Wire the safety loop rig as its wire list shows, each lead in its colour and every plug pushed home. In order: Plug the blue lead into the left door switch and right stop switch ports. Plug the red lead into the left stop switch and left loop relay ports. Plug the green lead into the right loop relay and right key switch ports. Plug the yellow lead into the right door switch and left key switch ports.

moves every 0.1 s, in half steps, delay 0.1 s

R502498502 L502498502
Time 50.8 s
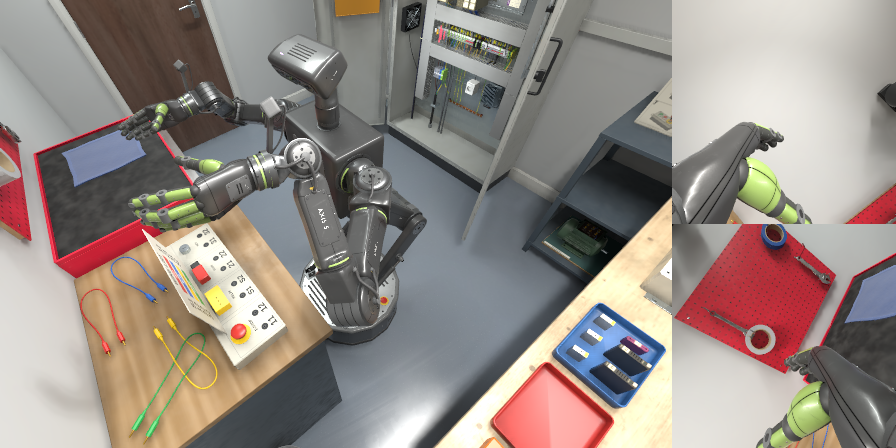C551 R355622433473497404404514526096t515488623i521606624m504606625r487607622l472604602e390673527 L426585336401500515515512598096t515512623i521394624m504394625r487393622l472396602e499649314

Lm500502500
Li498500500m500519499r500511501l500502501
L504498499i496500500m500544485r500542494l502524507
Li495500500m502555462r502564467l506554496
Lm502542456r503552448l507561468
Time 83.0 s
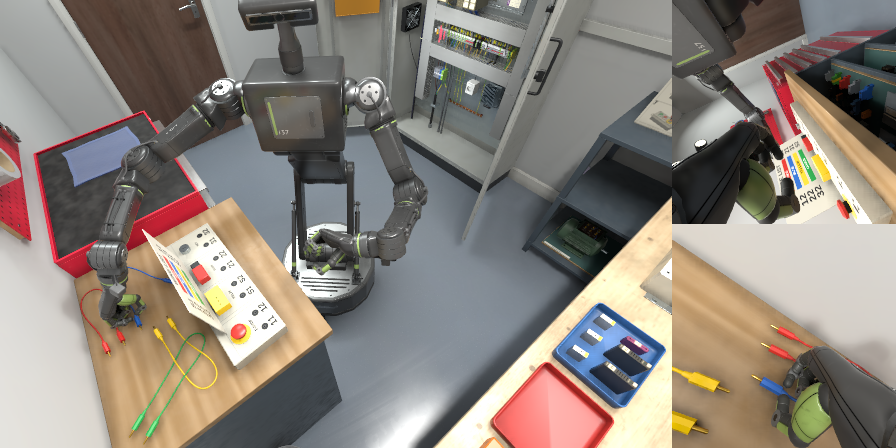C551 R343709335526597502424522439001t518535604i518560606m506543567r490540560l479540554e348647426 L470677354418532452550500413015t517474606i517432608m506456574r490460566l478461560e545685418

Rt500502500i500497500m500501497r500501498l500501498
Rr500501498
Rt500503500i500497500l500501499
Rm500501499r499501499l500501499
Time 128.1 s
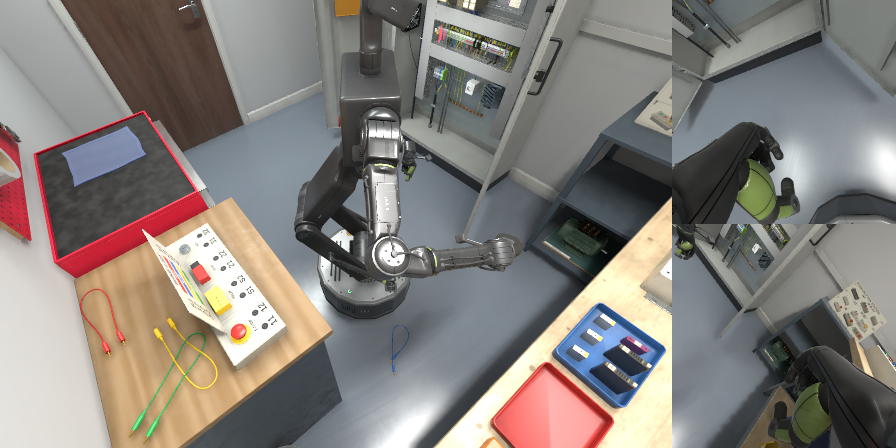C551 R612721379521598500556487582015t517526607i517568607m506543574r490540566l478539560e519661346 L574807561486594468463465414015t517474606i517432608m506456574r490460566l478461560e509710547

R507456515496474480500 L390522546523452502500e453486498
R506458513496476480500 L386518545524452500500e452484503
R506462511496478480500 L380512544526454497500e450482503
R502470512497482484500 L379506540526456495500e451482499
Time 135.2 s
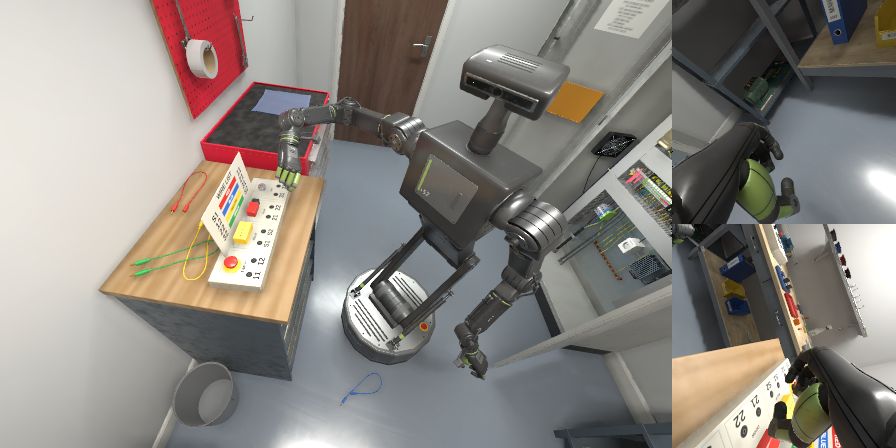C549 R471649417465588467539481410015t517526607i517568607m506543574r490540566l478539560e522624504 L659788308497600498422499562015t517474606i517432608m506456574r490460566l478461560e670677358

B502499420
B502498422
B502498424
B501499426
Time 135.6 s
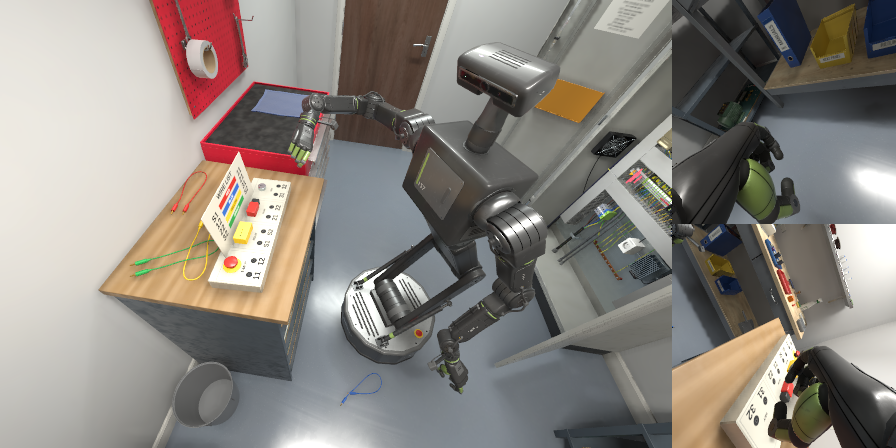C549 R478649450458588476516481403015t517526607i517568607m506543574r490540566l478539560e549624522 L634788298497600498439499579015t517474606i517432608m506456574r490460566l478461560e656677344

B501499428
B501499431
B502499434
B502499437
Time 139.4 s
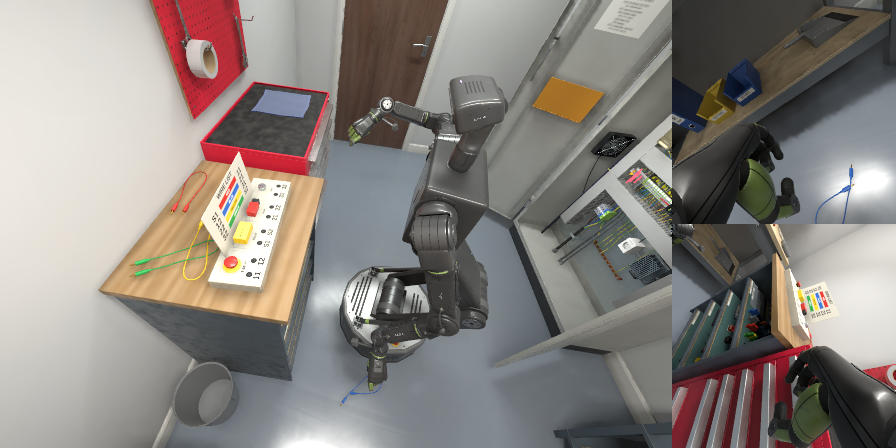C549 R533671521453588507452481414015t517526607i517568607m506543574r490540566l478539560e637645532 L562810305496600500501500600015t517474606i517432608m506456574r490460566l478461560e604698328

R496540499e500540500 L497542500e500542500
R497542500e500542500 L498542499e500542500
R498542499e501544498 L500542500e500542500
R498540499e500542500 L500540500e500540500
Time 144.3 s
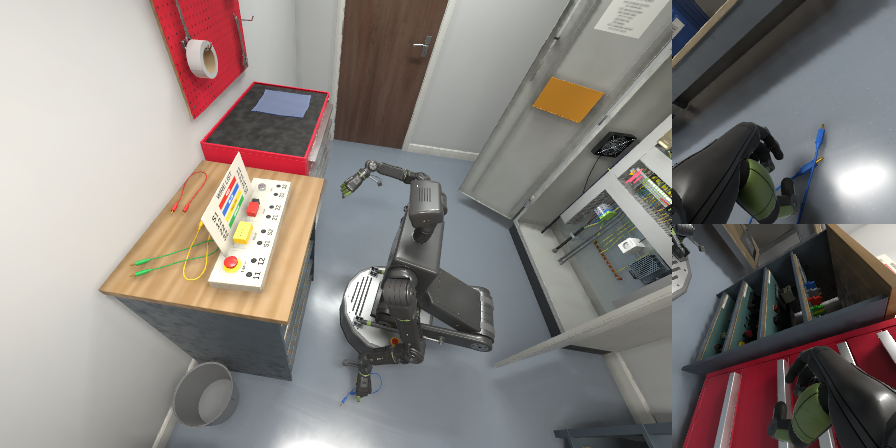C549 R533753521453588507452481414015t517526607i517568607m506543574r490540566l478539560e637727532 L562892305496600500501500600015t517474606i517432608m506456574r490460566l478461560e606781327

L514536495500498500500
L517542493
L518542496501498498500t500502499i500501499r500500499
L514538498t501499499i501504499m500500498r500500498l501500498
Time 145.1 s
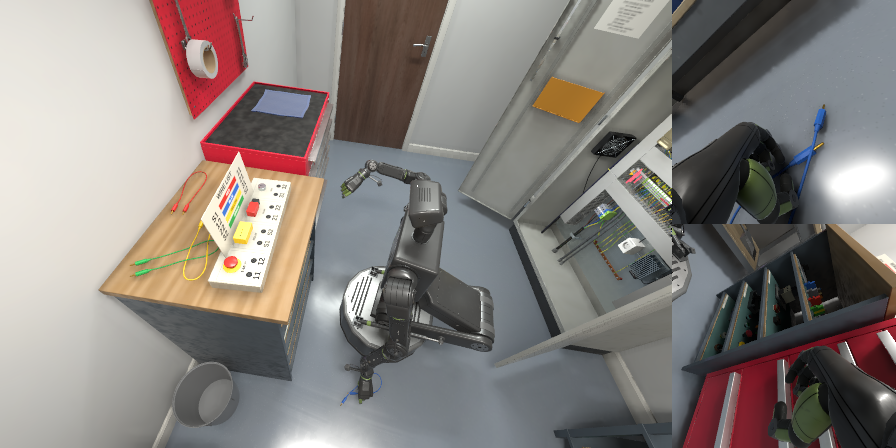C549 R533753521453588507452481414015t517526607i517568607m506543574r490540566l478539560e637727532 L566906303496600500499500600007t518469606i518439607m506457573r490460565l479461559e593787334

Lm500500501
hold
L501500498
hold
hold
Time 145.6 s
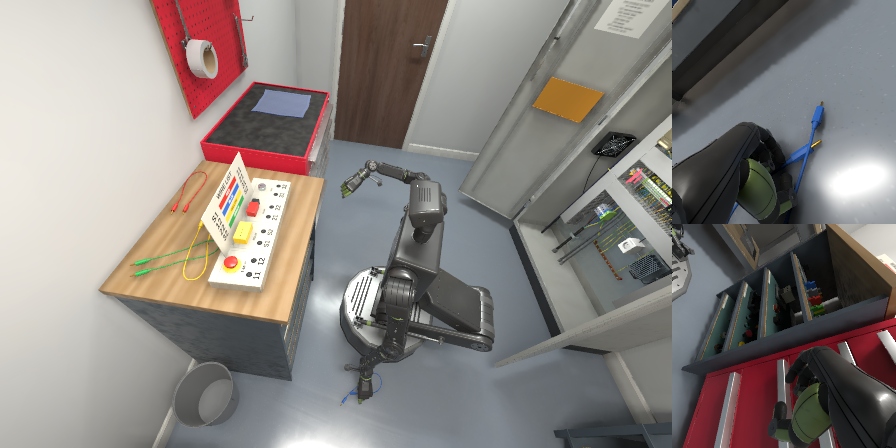C549 R533753521453588507452481414015t517526607i517568607m506543574r490540566l478539560e637727532 L566908303496600500499500600006t518468607i518438608m506457574r490460566l479461560e589788336

L498502499
L494504498
L490508497
L482512497
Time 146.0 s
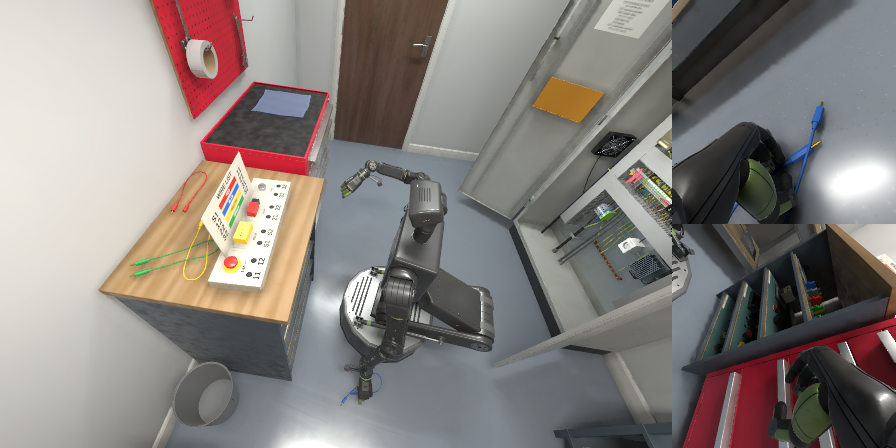C549 R533753521453588507452481414015t517526607i517568607m506543574r490540566l478539560e637727532 L566908302496600500498500600006t517468606i518439607m506457574r490460566l479461560e588789336

L481512499i499498501
L481512499i499497502
Li499497503
L502502501500500500500t502503503i498495505
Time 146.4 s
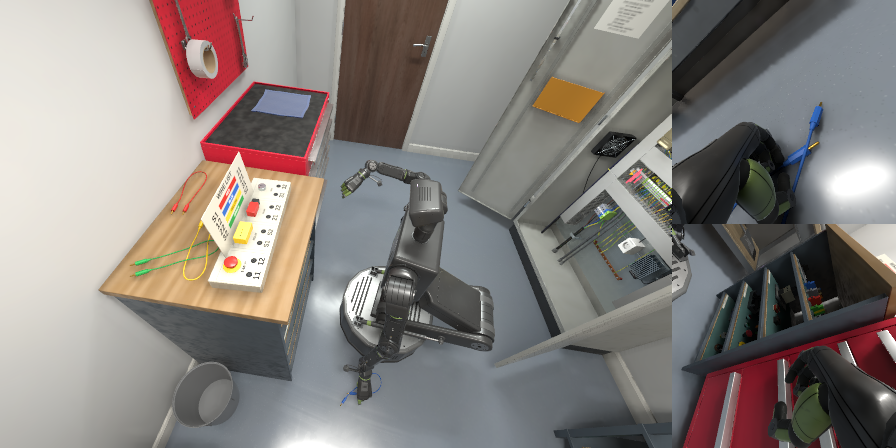C549 R533753521453588507452481414015t517526607i517568607m506543574r490540566l478539560e637727532 L565909302496600500498500600004t516467604i519440604m506457574r490460566l479461560e585789337

Lt503503503
Lt503504503i498493505
hold
L499504502t503504503i498492505
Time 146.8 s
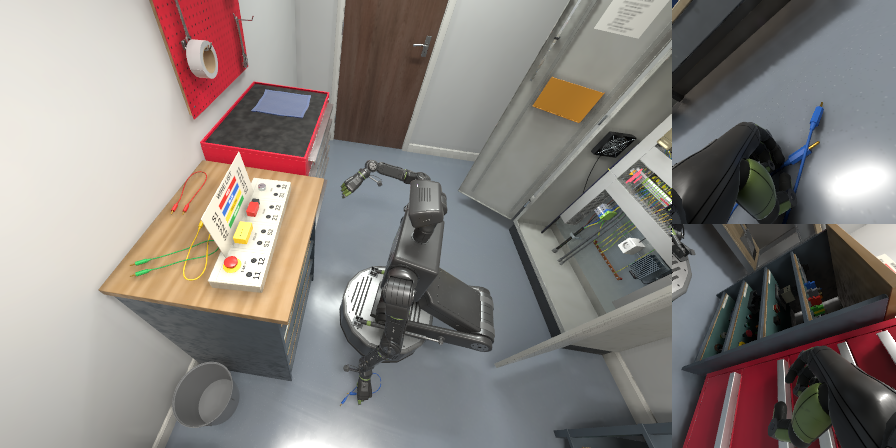C549 R533753521453588507452481414015t517526607i517568607m506543574r490540566l478539560e637727532 L565908302496600499498501600005t517468606i518439606m506457574r490460566l479461560e587789336

L499502502
L499500502i498491505
Lt502504502
L502500501i498492504
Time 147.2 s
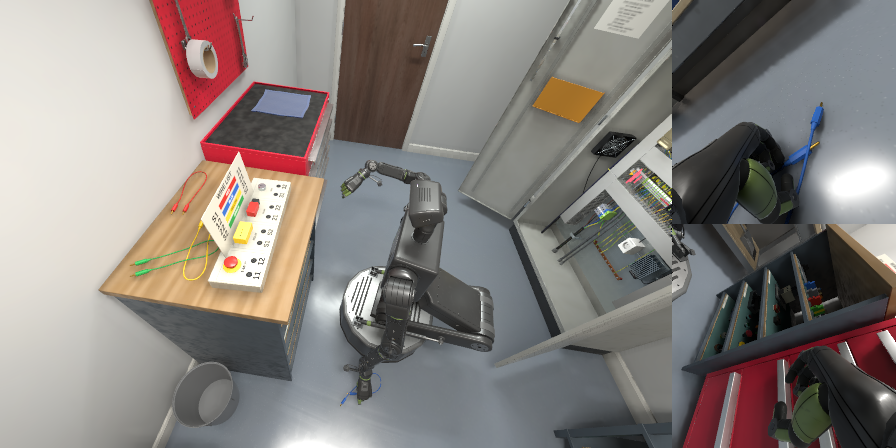C549 R533753521453588507452481414015t517526607i517568607m506543574r490540566l478539560e637727532 L565908302496600499498501600008t519470607i518437608m506457574r490460566l479461560e588789336

L502498501
L502498501t500502501
L500498500t499499499i499495502
Lt498496498i500499500
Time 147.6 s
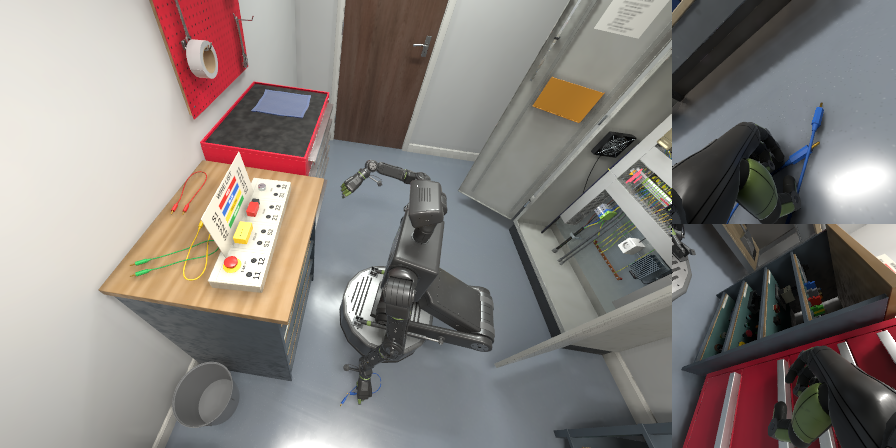C549 R533753521453588507452481414015t517526607i517568607m506543574r490540566l478539560e637727532 L565907302496600499498501600012t520472608i517434610m506457574r490460566l479461560e589788336

L501498498t498496497i501505497r500500499
L501494498t499494497i501509496m500500497r500500497l500500498
L496494499t500495498i501509496l501500497
L491496499t500501501i500501500m500500501r500500501l500500501
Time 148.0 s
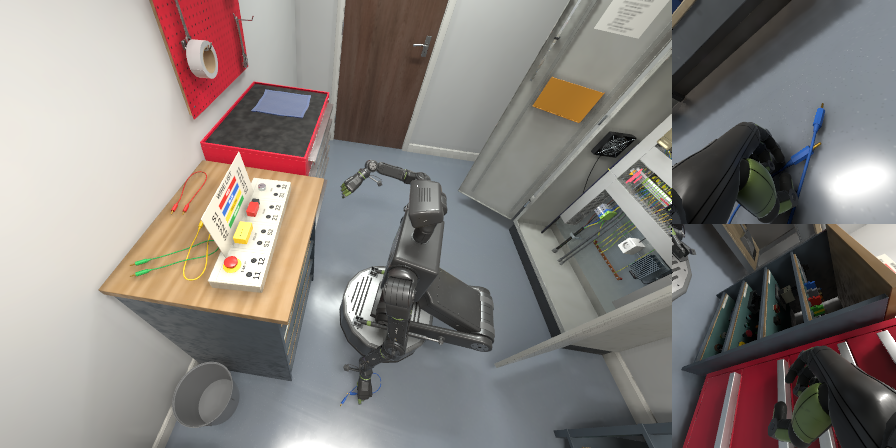C549 R533753521453588507452481414015t517526607i517568607m506543574r490540566l478539560e637727532 L565906302496600500498500600004t518467605i518439607m506457572r490460564l479461558e591788335

L490498497501500498500t500503501i500499500m500500502r500500502l500500501
L491500499t500503501i500497501l500500502
L493500500i500498501m500500501
hold
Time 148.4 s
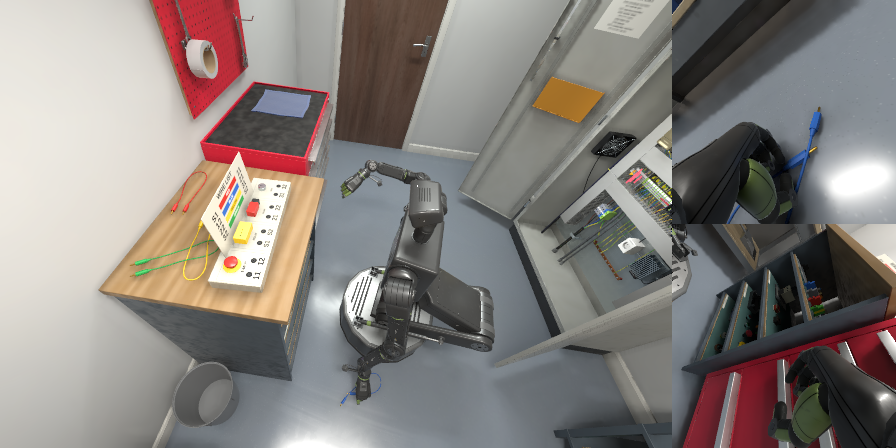C549 R533753521453588507452481414015t517526607i517568607m506543574r490540566l478539560e637727532 L564906302497600500498500600006t518469606i518439607m506457574r490460566l478461559e590788334

L500500500500498500500
hold
hold
L500504500
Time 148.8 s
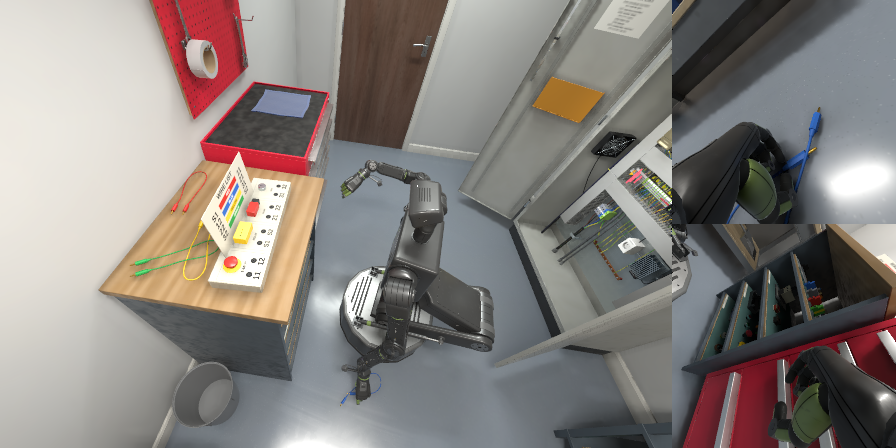C549 R533753521453588507452481414015t517526607i517568607m506543574r490540566l478539560e637727532 L563906302497600500497500600007t518469606i518438608m506457574r490460566l479461560e590788335

L500510500
L500512500
L500512500
L500510500
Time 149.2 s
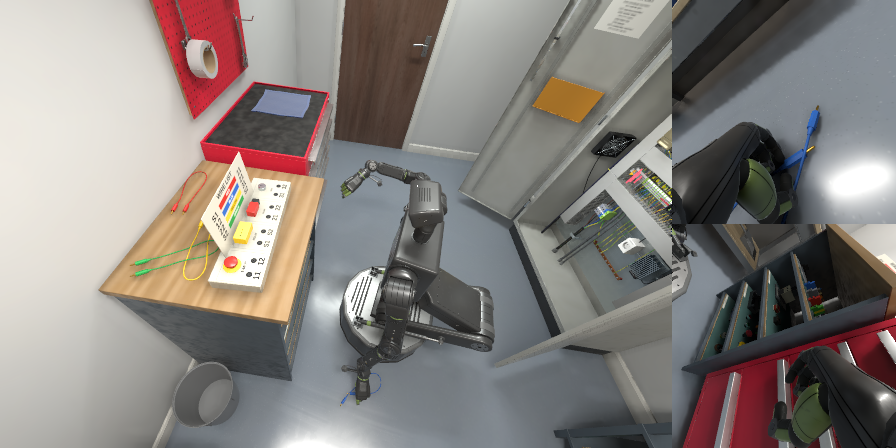C549 R533753521453588507452481414015t517526607i517568607m506543574r490540566l478539560e637727532 L563908302497600500497500600006t518469606i518438607m506457574r490460566l479461560e586789336

Lt500500501
Li499499502
Lt500500501
Lt500497500i500502501m500500499r500500499l500500499
L499504502t501495499i501504500m500500497r500500497l501500497
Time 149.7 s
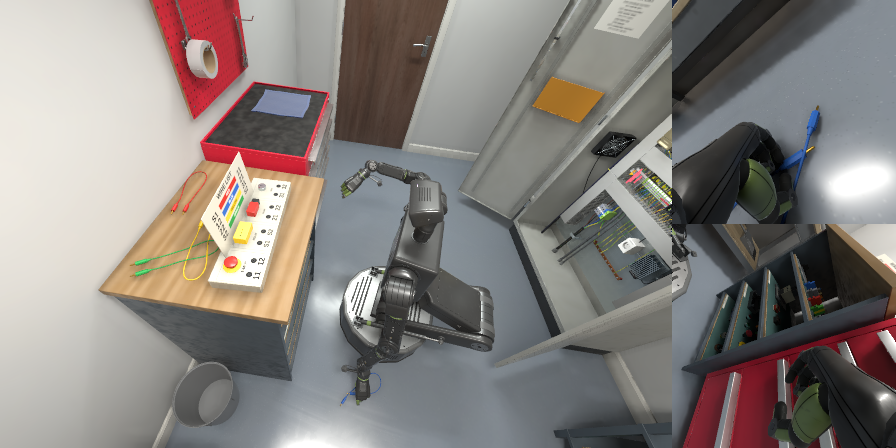C549 R533753521453588507452481414015t517526607i517568607m506543574r490540566l478539560e637727532 L563908301497600499497501600006t517468606i518438606m506457574r490460566l479461560e585789337

L499502502503502500500
Lm500500497r500500497l501499497
Lt500496499i500503500m500500497r500500497l501499497
Lm500500497
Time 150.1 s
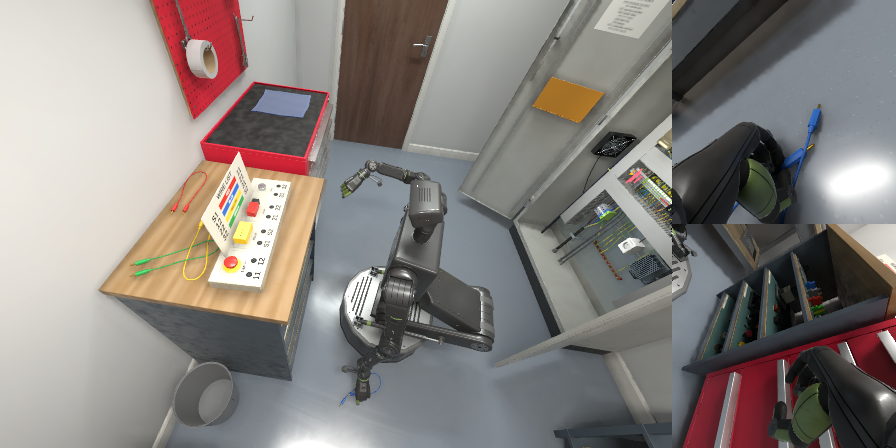C549 R533753521453588507452481414015t517526607i517568607m506543574r490540566l478539560e637727532 L563908301497600500498500600001t518465605i519441606m506457571r490460562l479461556e586789336

Li500503500m500500497r500500497l500500498
Lt500497499m500500497r500499497l500500498
Lm500500497l500500498
Li500503499m500500497r500499498l500499498
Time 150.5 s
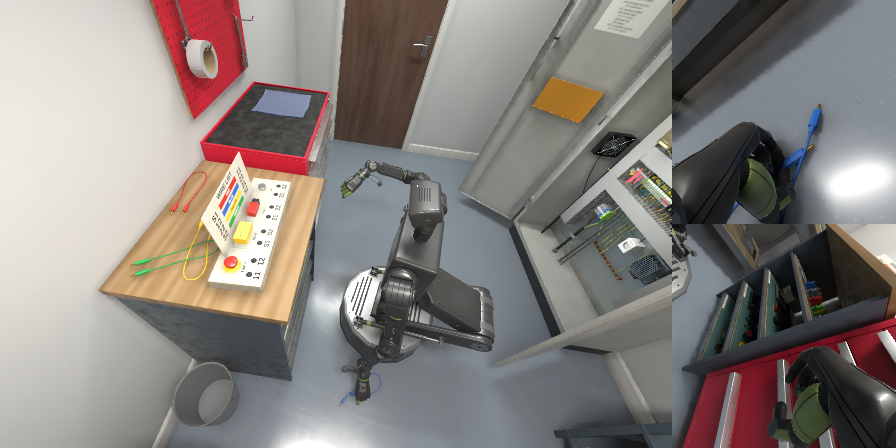C549 R533753521453588507452481414015t517526607i517568607m506543574r490540566l478539560e637727532 L563908301497600500498500600000t518462605i519442606m506457567r490459559l479460553e585789336

Lr500499498
Lm500499498
Lr499499499l500499499
Lm500499499r499499499
Lm500499499
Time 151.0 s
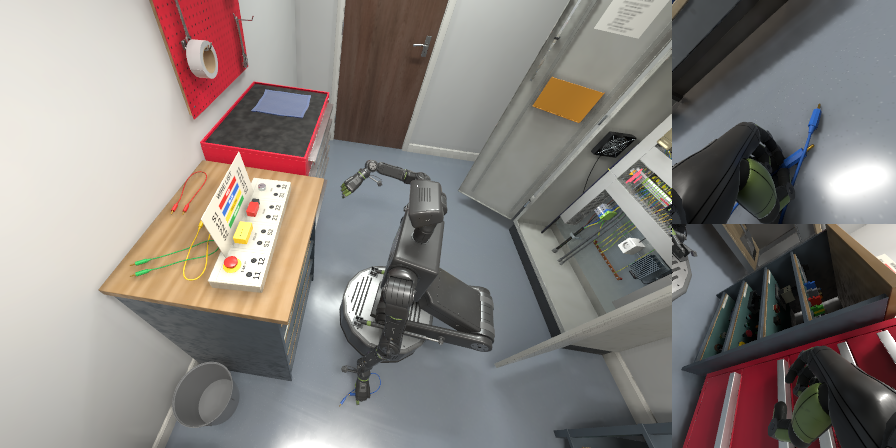C549 R533753521453588507452481414015t517526607i517568607m506543574r490540566l478539560e637727532 L563908301497600500498500600000t518462605i519442606m506456563r490458556l478459551e585789336

L502500504r500499499
L505498504
L509496501t500497499i500503499
L514494498
L520494497i501504499
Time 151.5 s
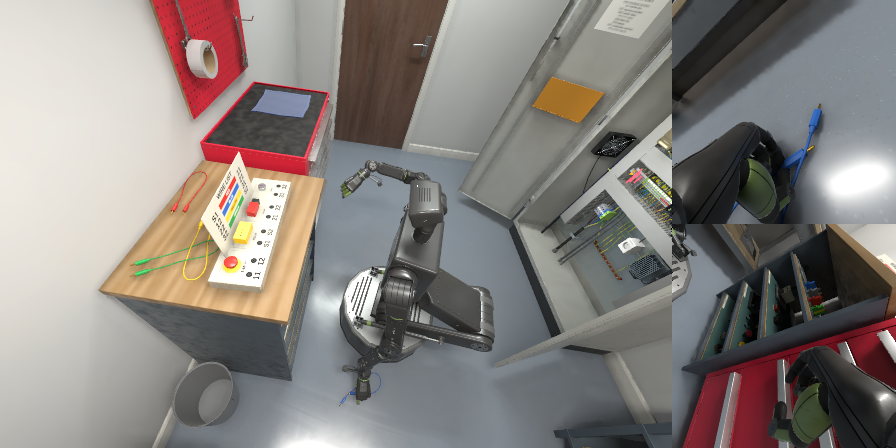C549 R533753521453588507452481414015t517526607i517568607m506543574r490540566l478539560e637727532 L564908302497600501498499600000t518462605i519443606m506455563r490457556l478458551e587789336

L522496496
L525498496
L524494495t501496499
L521490495
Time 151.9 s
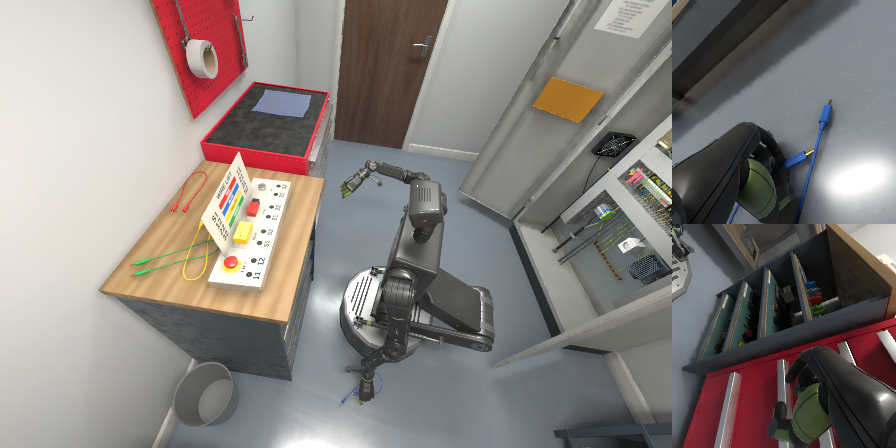C549 R533753521453588507452481414015t517526607i517568607m506543574r490540566l478539560e637727532 L569907301497600501498499600000t517462605i519443607m506455563r490457556l478458551e591788335

L515482493
L509474491499500502500
L501468488
L497462490499500502500
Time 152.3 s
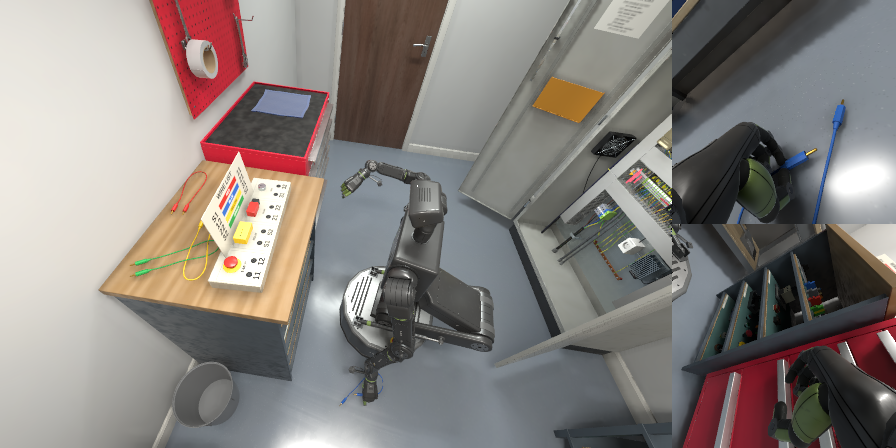C549 R533753521453588507452481414015t517526607i517568607m506543574r490540566l478539560e637727532 L572903300496600500498499600000t518462606i519443607m506455563r490457556l478458551e599785332

L495458489500500503500
L495456489500500503500
L494460491
L496466492500498503500e522478479
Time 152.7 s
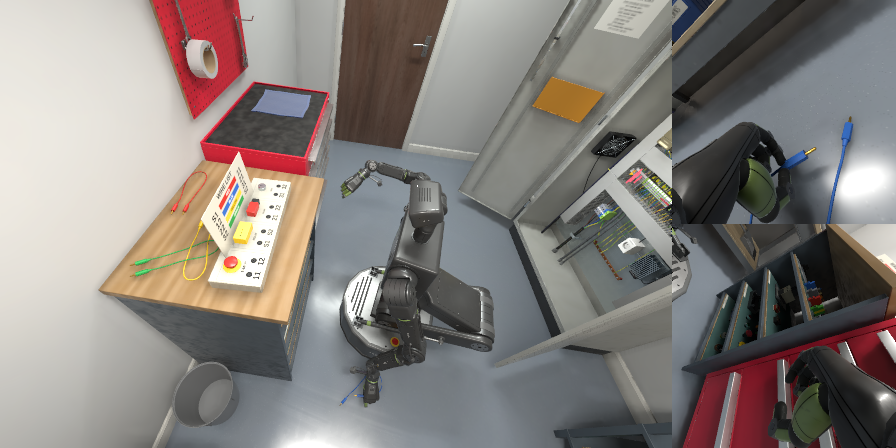C549 R533753521453588507452481414015t517526607i517568607m506543574r490540566l478539560e637727532 L571894298495600500498500600000t518462606i519443607m506455563r490457556l478458551e608780327

L496476492e515484483
L498484496e510490490
L498492499
hold
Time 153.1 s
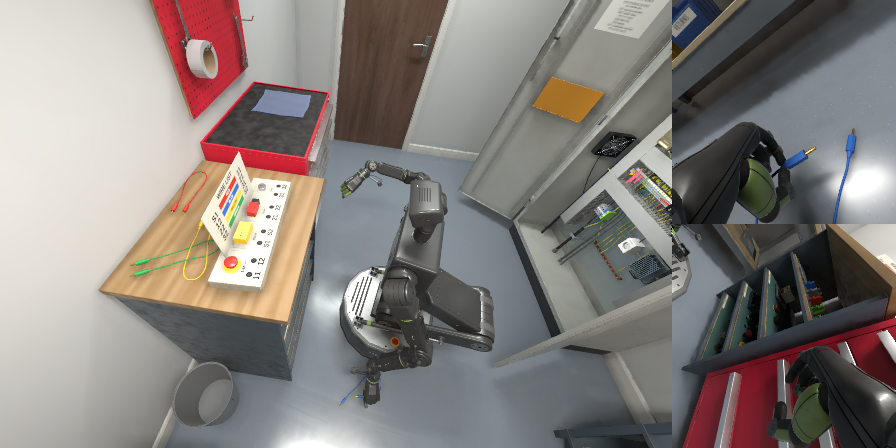C549 R533753521453588507452481414015t517526607i517568607m506543574r490540566l478539560e637727532 L571889297494600500498499600000t518462606i519443607m506455563r490457556l478458551e612776324

hold
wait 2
L502500501
hold
L503500500
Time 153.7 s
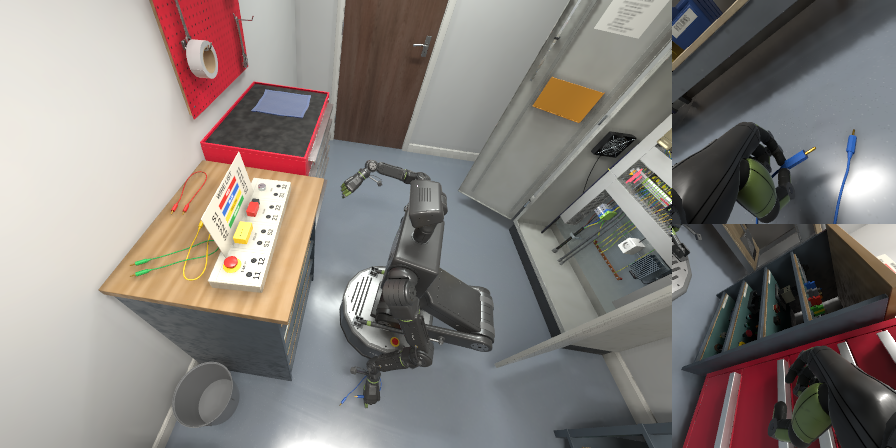C549 R533753521453588507452481414015t517526607i517568607m506543574r490540566l478539560e637727532 L571889297494600501498499600000t518462606i519443607m506455563r490457556l478458551e612776323

hold
hold
hold
L496498502499500502500
L490498500
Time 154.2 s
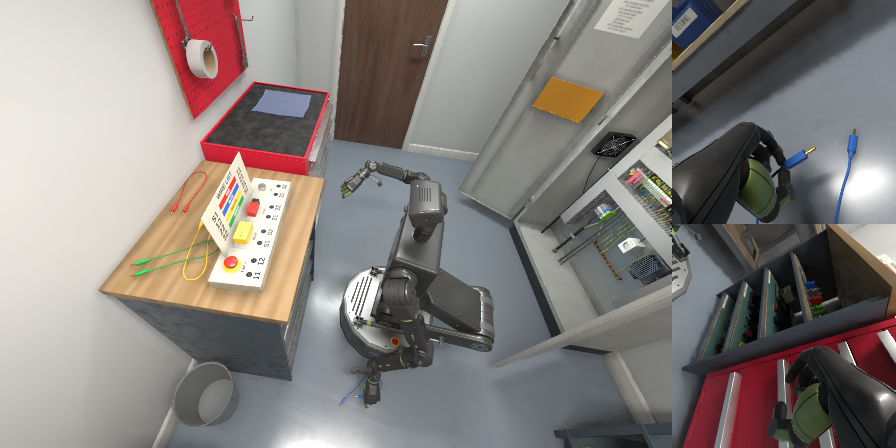C549 R533753521453588507452481414015t517526607i517568607m506543574r490540566l478539560e637727532 L571889297493600500498499600000t518462606i519443607m506455563r490457556l478458551e612776323

L480496500501500506500
L472492502501500508500t500495497i500504499
L462488502503498510500
L452486502502498511500
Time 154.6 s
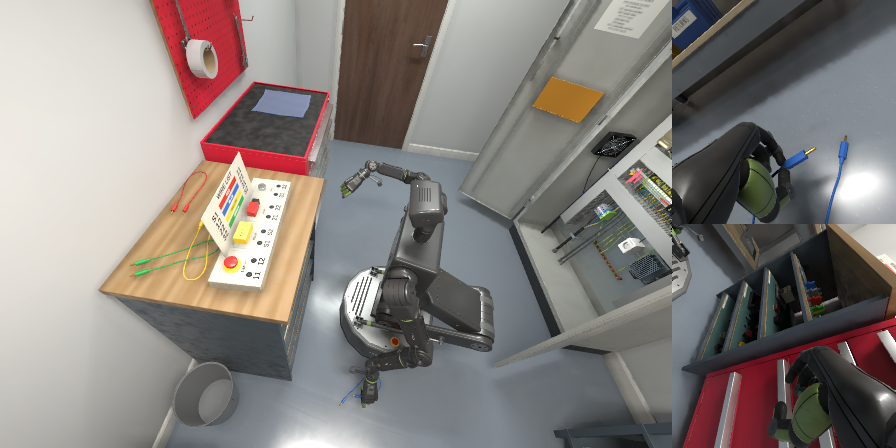C549 R533753521453588507452481414015t517526607i517568607m506543574r490540566l478539560e637727532 L566887297489599501498499600000t517462606i519443607m506455563r490457556l478458551e612776324

L443482501501498516500
L438478500502496518500
L435476497502496518500e489502492
L434472499502498518500e488502489
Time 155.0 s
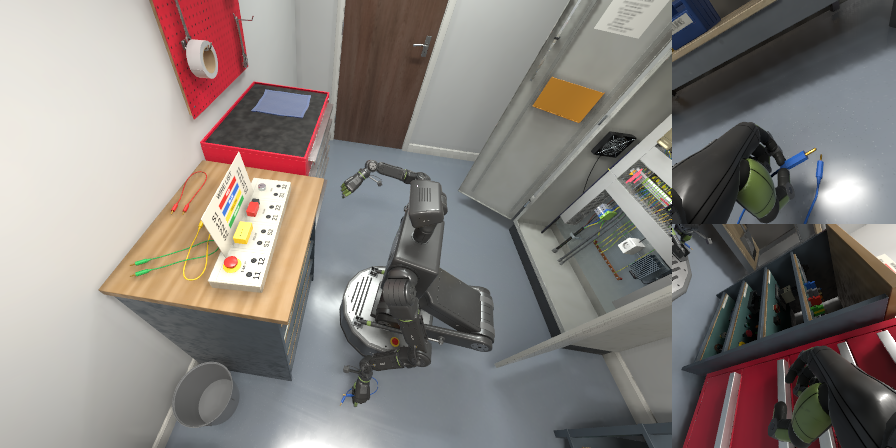C549 R533753521453588507452481414015t517526607i517568607m506543574r490540566l478539560e637727532 L553883297477597502495497600000t517462605i519443607m506455563r490457556l478458551e610777323

L435470497502498518500e490502493
L435468495502496518500e491502496
L436464493500496520500e491502496
L439462493499498519500
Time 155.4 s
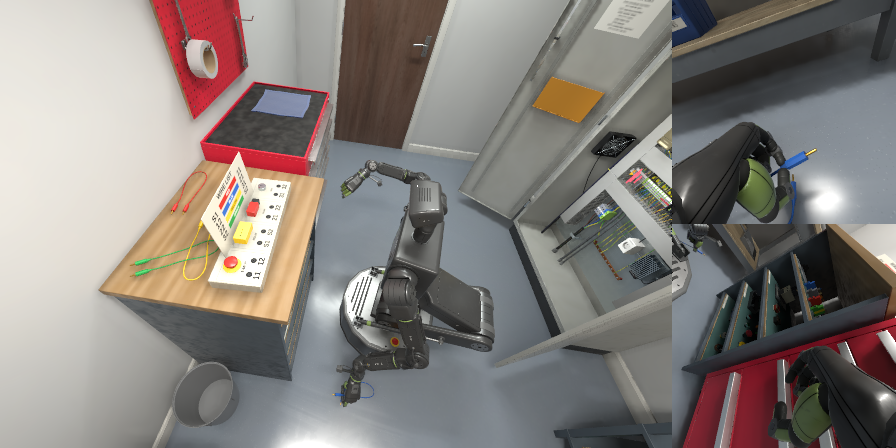C549 R533753521453588507452481414015t517526607i517568607m506543574r490540566l478539560e637727532 L538876297464593502494495600000t517462605i519443607m506455563r490457556l478458551e608777322

L441462492499498519500
L443460491500498520500
L444456489500498520500
L445454487499496519500
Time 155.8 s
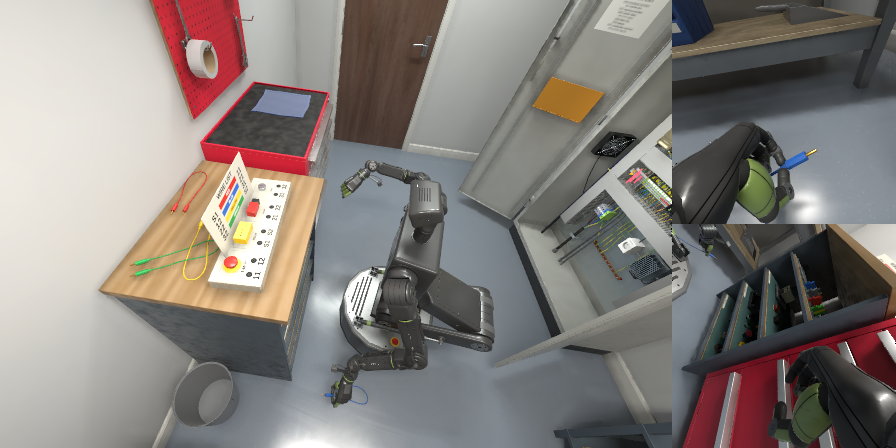C549 R533753521453588507452481414015t517526607i517568607m506543574r490540566l478539560e637727532 L525867295450587501493495600000t517462605i519443607m506455563r490457556l478458551e606778321

L448452487497496518500e491500491
L451452486497498518500
L452450485499498519500
L453448486499496519500
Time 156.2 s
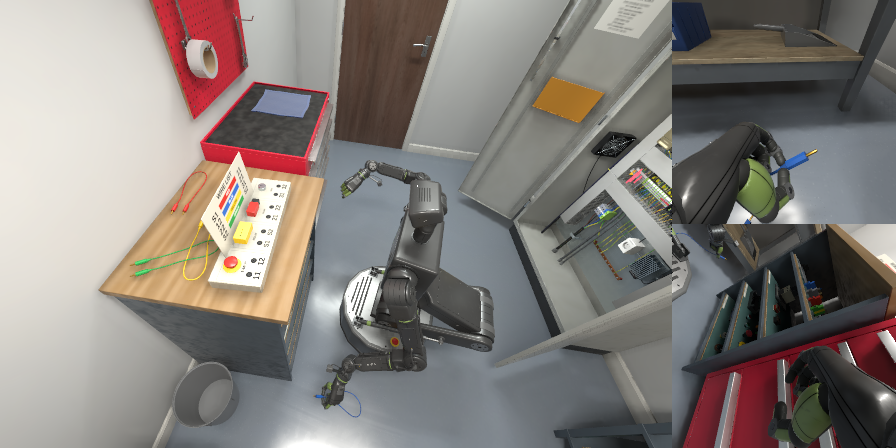C549 R533753521453588507452481414015t517526607i517568607m506543574r490540566l478539560e637727532 L514856292439579499492495600000t517462605i519443607m506455563r490457556l478458551e605778320

L456446486497496518500
L459444485496498519500
L460444483496498519500e501508516
L463444483497496518500e499508514
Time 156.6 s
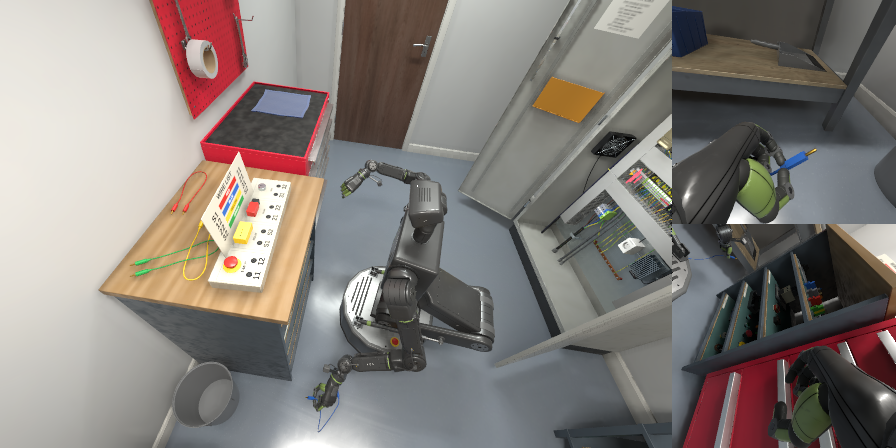C549 R533753521453588507452481414015t517526607i517568607m506543574r490540566l478539560e637727532 L504844289428570496490496599000t517462605i519443607m506455563r490457556l478458551e604778319

L466440483497496518500
L467438481496498519500
L470438481496498519500
L472436480494496518500e498510520
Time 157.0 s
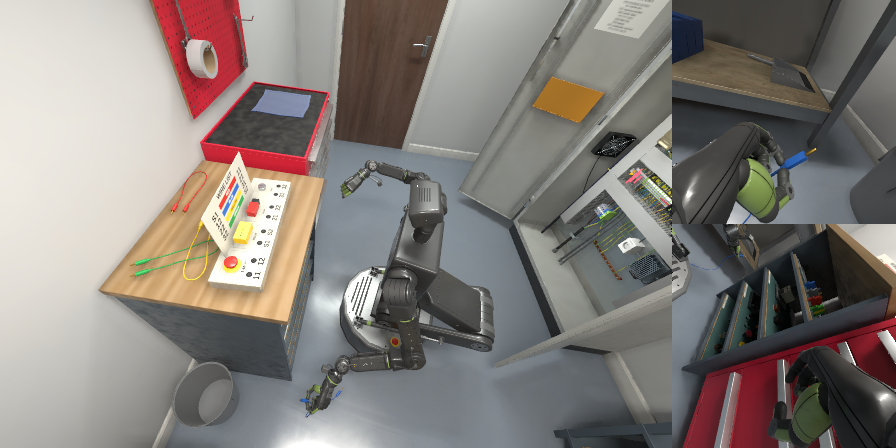C549 R533753521453588507452481414015t517526607i517568607m506543574r490540566l478539560e637727532 L496830285420559493489497599000t517462605i519443607m506455563r490457556l478458551e604779321

L477436481494496518500e498510523
L480436480494496518500e497506510
L481434482494496518500t501496498i501505497e497502500
L484434481494496518500
